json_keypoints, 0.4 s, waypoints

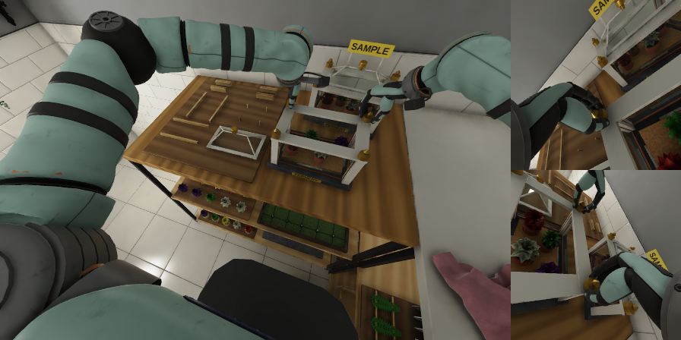R 624 -116 149, 0 -1 -100, 70 72 -1, 17, tips 11 25 104, 18 55 105, 3 54 104. L 634 103 149, 0 1 -100, -99 -14 0, 17, tips 14 -26 104, 20 -54 105, 5 -55 105. Base. Head 20 47. Camera 157 27 493, 50 23 -83, 34 -94 -6
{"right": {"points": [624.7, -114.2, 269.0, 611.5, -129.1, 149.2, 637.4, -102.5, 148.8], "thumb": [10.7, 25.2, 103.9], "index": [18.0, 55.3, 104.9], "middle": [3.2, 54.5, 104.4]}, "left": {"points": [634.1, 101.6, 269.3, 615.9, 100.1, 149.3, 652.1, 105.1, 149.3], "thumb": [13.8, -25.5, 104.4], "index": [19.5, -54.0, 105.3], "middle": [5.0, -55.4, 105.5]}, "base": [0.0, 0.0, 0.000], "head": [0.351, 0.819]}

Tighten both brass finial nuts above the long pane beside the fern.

{"right": {"points": [625.2, -114.9, 269.4, 613.3, -114.3, 149.4, 635.8, -116.4, 149.3], "thumb": [15.8, 33.5, 101.9], "index": [17.4, 49.4, 103.4], "middle": [3.3, 52.3, 103.6]}, "left": {"points": [635.2, 103.3, 269.6, 626.9, 111.4, 149.6, 643.4, 95.9, 149.6], "thumb": [12.3, -35.1, 101.3], "index": [18.9, -49.8, 104.3], "middle": [5.0, -49.4, 103.3]}, "base": [-0.5, -0.2, -0.001], "head": [0.348, 0.820]}
